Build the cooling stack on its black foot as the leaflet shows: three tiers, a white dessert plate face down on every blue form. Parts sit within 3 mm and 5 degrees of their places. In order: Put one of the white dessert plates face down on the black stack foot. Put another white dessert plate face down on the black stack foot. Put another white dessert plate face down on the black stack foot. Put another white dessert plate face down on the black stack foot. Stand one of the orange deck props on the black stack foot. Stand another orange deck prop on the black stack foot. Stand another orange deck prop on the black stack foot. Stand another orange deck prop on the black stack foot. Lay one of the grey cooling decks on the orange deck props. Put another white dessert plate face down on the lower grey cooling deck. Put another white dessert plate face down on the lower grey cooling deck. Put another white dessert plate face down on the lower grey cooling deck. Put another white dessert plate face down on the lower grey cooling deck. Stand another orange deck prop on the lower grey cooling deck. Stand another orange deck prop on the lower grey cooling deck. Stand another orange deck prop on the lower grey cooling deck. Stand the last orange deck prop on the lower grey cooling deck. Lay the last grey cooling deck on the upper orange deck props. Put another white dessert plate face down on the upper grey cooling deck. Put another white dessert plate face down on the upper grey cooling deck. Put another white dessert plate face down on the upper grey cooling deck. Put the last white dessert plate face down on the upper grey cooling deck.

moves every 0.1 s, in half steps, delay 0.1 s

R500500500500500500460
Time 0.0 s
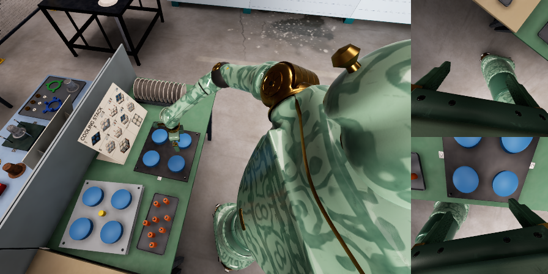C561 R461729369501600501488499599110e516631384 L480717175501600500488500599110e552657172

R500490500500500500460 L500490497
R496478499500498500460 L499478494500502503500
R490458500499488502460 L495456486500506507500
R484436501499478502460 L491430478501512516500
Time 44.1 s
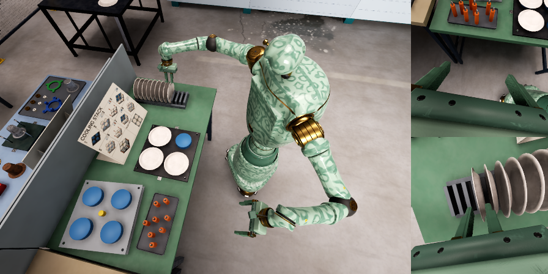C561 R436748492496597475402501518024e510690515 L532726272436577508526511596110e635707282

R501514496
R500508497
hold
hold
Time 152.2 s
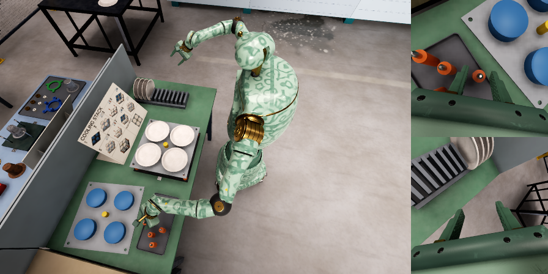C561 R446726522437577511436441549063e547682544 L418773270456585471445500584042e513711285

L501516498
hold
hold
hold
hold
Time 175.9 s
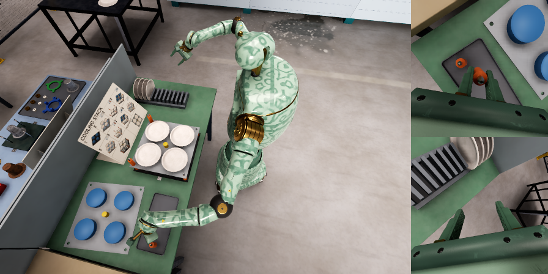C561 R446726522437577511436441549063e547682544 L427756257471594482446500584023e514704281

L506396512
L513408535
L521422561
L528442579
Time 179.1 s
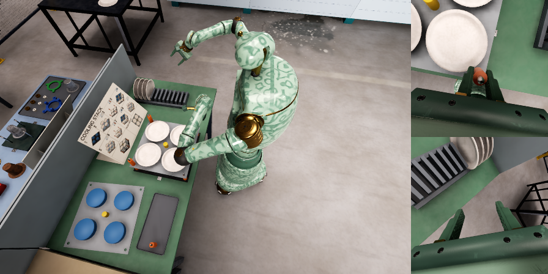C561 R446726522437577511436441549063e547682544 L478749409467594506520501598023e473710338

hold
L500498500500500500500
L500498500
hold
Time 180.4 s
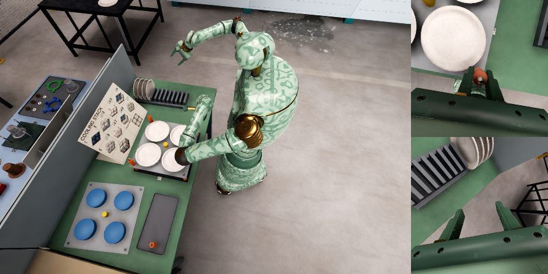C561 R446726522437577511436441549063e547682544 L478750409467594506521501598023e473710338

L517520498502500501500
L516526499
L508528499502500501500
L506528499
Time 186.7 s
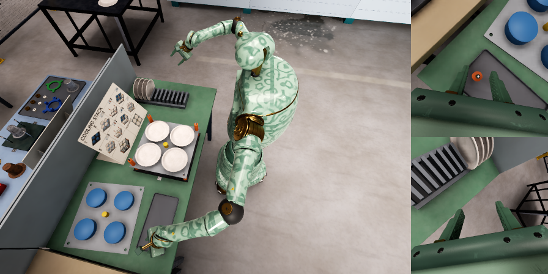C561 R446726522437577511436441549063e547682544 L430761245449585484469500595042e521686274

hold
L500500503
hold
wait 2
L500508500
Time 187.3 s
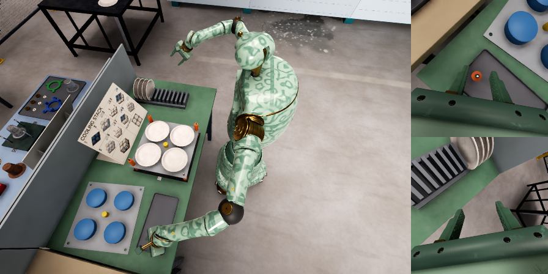C561 R446726522437577511436441549063e547682544 L430761246449585484469500595042e521686274

L501522498
L503536500
L503544500
L501544498
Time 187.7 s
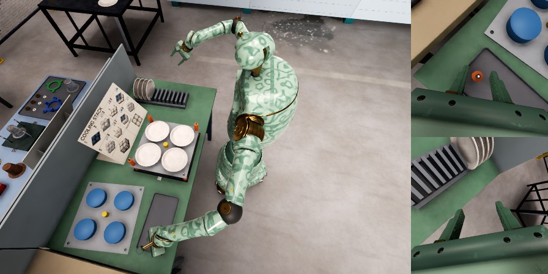C561 R446726522437577511436441549063e547682544 L430767246449585484469500595042e519691275

L500538500
L499530502
L502522501
L503510500
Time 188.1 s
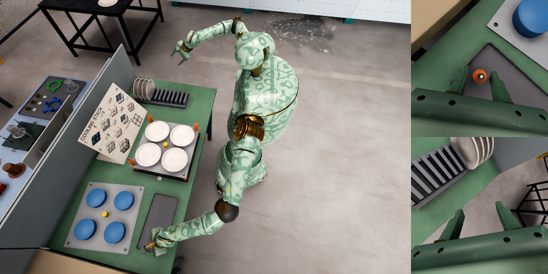C561 R446726522437577511436441549063e547682544 L430775246449585484469500595042e518695277

L501502498
hold
hold
L502500501500500500460
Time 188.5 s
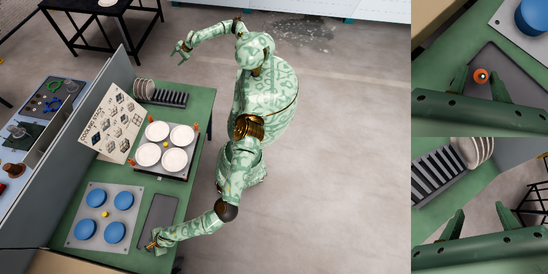C561 R446726522437577511436441549063e547682544 L430776246449585484469500595042e517696277

L502500501500500500460
L500498500500500500470
hold
L500496500
L500486500
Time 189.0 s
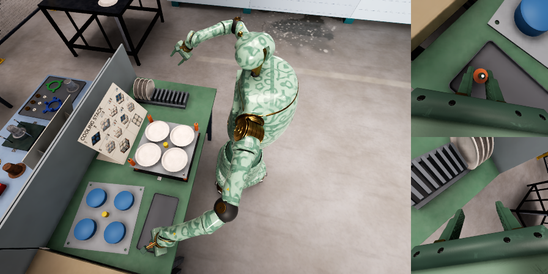C561 R446726522437577511436441549063e547682544 L430776246449585484469500595023e518696277

L502472504500502500500
L511460528500510500500
L522456557500518500500
L529460575500526500500
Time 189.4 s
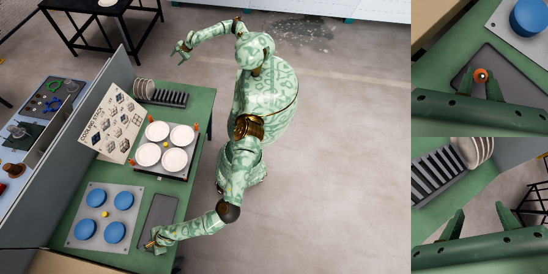C561 R446726522437577511436441549063e547682544 L430771248449585485472500596023e520691275

L530468580501534498500
L530470580503538500500
L530472580503538500500
L531472581501536498500e524466495
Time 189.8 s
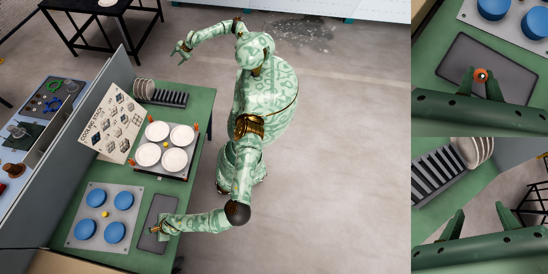C561 R446726522437577511436441549063e547682544 L436763265447585497495500600023e527678272

L531472581501536498500e522472497
L530472583502536501500
L531478584502536501500
L530476583501538498500
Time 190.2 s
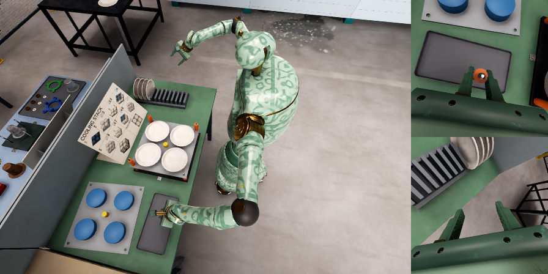C561 R446726522437577511436441549063e547681544 L444757285449585513525500597023e532669271

L531474581501538498500
L533476583502536501500
L533478583502536501500
L533478583501538498500
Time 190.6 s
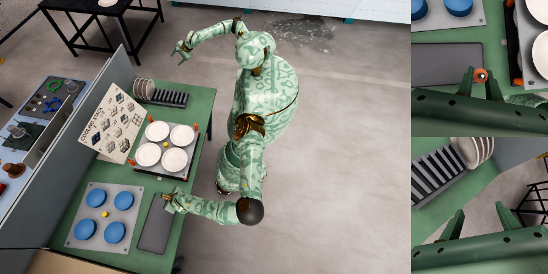C561 R446726522437577511436441549063e547681544 L450752300453585525548500588023e534666271

L533480583501538498500
L533482583502536501500
L533484583502536501500
L532490580500534500500
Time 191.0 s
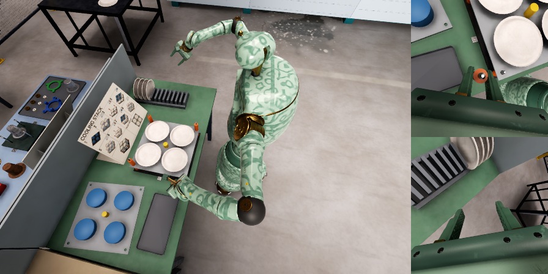C561 R446726522437577511436441549063e547681544 L458748321463585538572500569023e534666272

L530496576500530500500
L522504554501518498500
L514510531501508498500
L508508513
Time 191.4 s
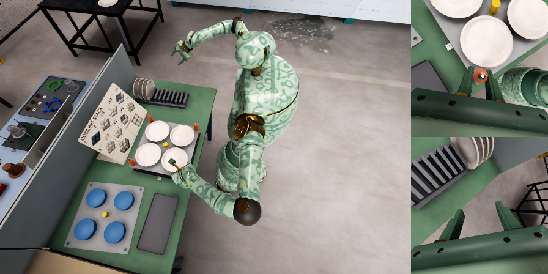C561 R446726522437577511436441549063e547681544 L463748334471585544584499555023e531670271

hold
hold
L500500500
hold
L502508497502500501500
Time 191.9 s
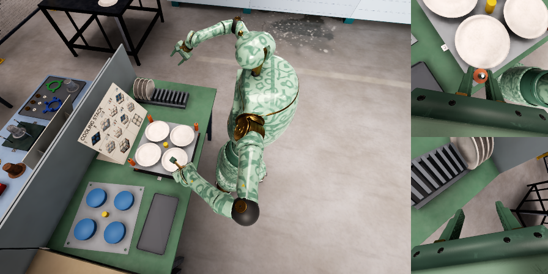C561 R446726522437577511436441549063e547681544 L464749335472585545584499554023e531670271

L506516495
L506520495
L505524494
L502524497
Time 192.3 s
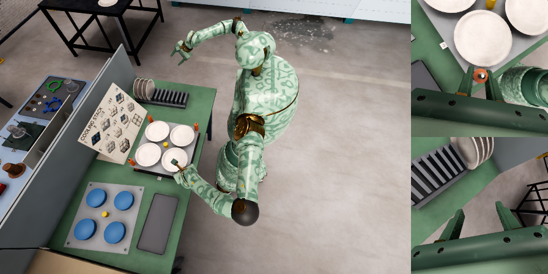C561 R446726522437577511436441549063e547681544 L465753334472584545584499554023e530671271

L501522498
L501520498
L501518498
L501508498499500502500
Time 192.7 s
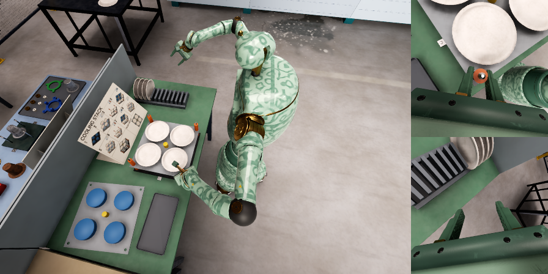C561 R446726522437577511436441549063e547681544 L465758334471584546584499554023e529673272

L501502498
hold
hold
L500500500500500500500
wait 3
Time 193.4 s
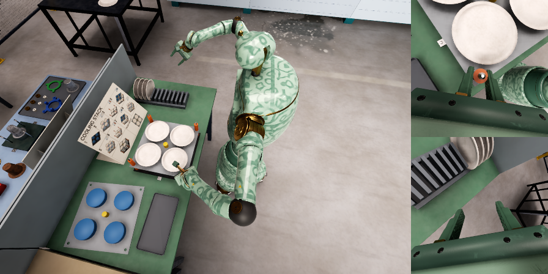C561 R446726522437577511436441549063e547681544 L465758334471584545584500554023e529673272

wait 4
L500500500500500500519
hold
hold
hold
L500496500
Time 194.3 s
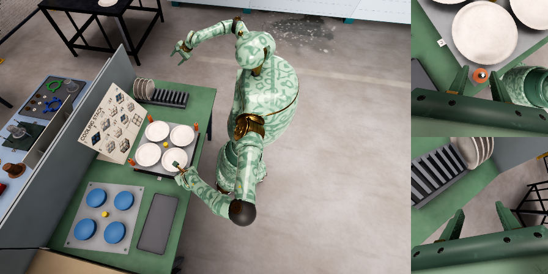C561 R446726522437577511436441549063e547681544 L465758334471584545584500554042e529673272

L501484498
L501466498
L498438496498494499500
L488418489498486496500
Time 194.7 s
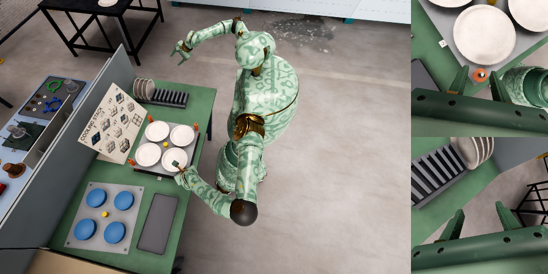C561 R446726522437577511436441549063e547681544 L465753334471584545584500555042e532669272

L469418474499478494500
L446432459498472493500
L427462444495470494500
L417492437495468494500
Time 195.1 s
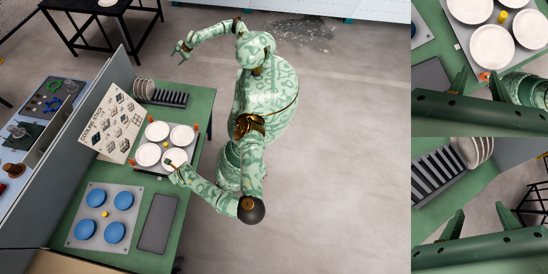C561 R446726522437577511437441549063e547681544 L458737329467586539574498567042e534665272

L414514435495466494500
L417528434495468494500
L420540437495468494500
L422548438496466495500
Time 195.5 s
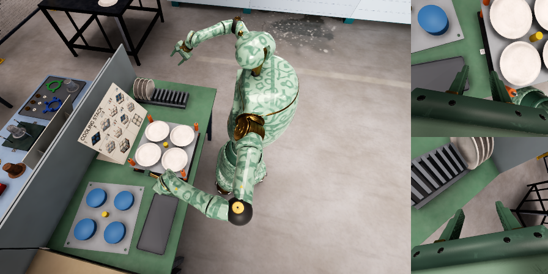C561 R446726522437577511436441549063e547681544 L438740313464590526553497585042e522681273

L423554439494466495500
L425556440494466495500
L427560444494468495500
L432564448494468495500
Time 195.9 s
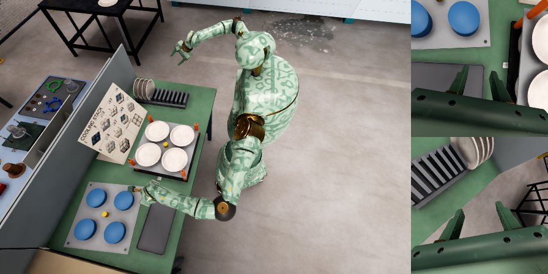C561 R446726522437577511436441549063e547681544 L421752299464592515530497595042e510697281

L438568453494470495500
L446566459494474495500
L464552475494484498500
L483534489496492499500
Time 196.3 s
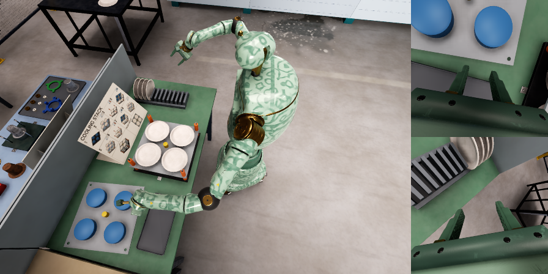C561 R446726522437577511436441549063e547681544 L408766290466594505510498599042e498706292

L495516494
hold
L500502500
hold
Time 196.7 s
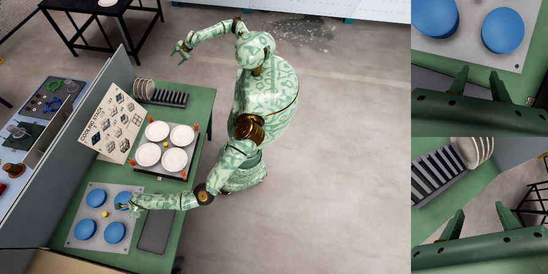C561 R446726522437577511436441549063e547681544 L407769289466594503508499600042e497706293

hold
B499504497
B498512491
B497519486
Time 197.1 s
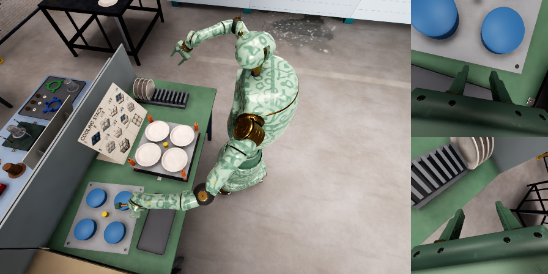C561 R447726522437577511437441550063e549681542 L406769289466594503509500600042e495706292

B496526481
B495532476
B495538472
B494543468
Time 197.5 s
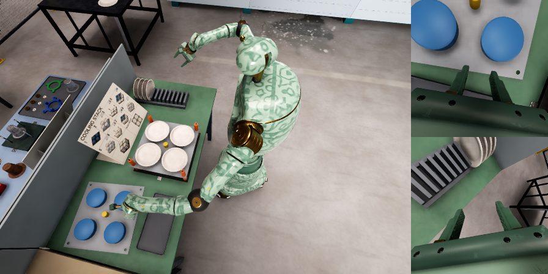C561 R454726516438577515440441554063e558681529 L398769287466594505515500599042e487706283

B494547465
B494550464
B493551463
B493551462
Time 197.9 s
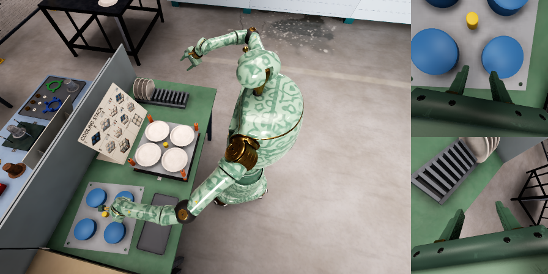C561 R466726507440577522446441560063e571681508 L385769285467594509526500597042e473706271

B493551462
B493549464
B494547466
B494543469
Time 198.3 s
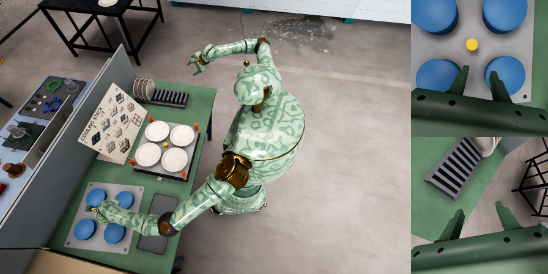C561 R477726495442577529454441566063e581681485 L372769284469594513537500593042e457706261

B495537472
B496531477
B496525482
B497518487
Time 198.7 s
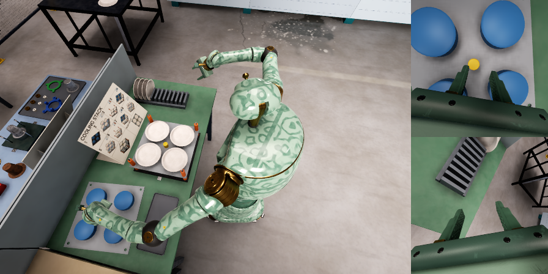C561 R484726487445577533459441569063e587681469 L362769284470594515544500590042e446706255

B498510493
hold
hold
hold
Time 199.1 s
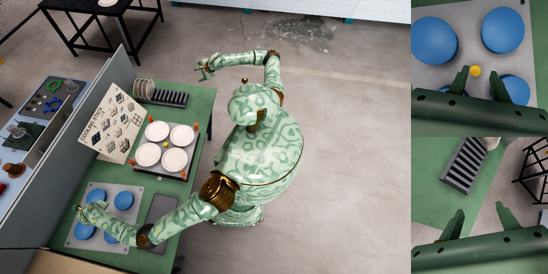C561 R485726484446577534460441570063e587681467 L360769284470594516546500589042e444706254

hold
L500510497500500500508
L498524496
L496536495
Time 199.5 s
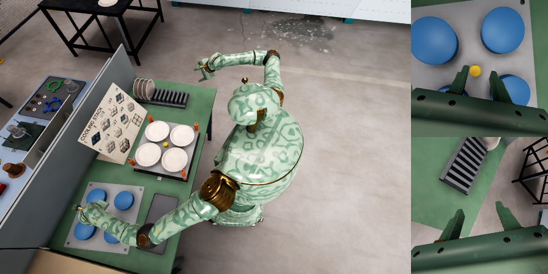C561 R485726485446577534460441570063e587681467 L360771284470594516546500589050e444708256

L495542494
L496540495
L498534496
L501526498
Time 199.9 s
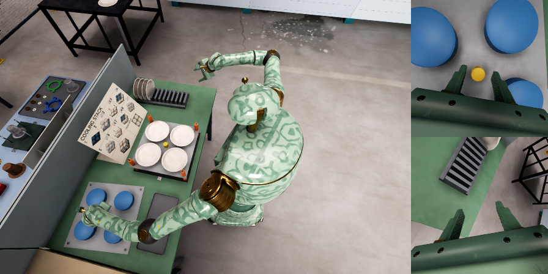C561 R485726485446577534460441570063e587681467 L359780283470594516546500589050e444711260

L501520498
L500512500
hold
hold
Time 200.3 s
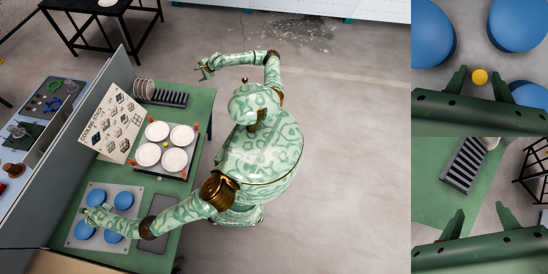C561 R485726485446577534460441570063e587681467 L359784283470594516546500589050e444712262

hold
hold
L501500498500500500460
L501500498500500500460
L500498500502500501468
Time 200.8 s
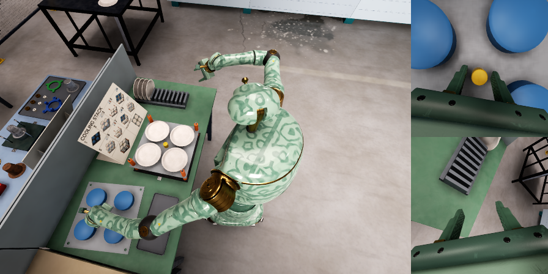C561 R485726485446577534460441570063e587681467 L359784283470594516546500589032e444712262

hold
L500496500
L500486500
L500470500
L502442501
